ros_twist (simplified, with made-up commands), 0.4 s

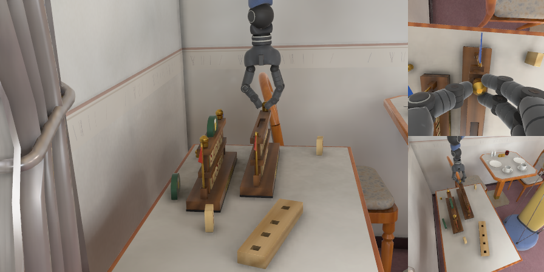R 627 -623 180, -2 2 -100, -95 30 2, 9, tips 0 -16 175, 15 17 177, -15 13 177. Base. Camera 978 854 541, -10 -95 -29, -99 12 -5

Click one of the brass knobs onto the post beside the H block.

twist: {linear: {x: 0.000, y: 0.000, z: 0.000}, angular: {x: 0.00, y: 0.00, z: 0.00}}
gripper: {position: 0.022}
thumb: {thumb_x: 0.000, thumb_y: -0.021, thumb_z: 0.004}
index: {index_x: 0.000, index_y: 0.017, index_z: 0.003}
middle: {middle_x: 0.000, middle_y: 0.023, middle_z: 0.003}
cmd_vel: {linear: {x: 0.000, y: 0.000}, angular: {z: 0.000}}
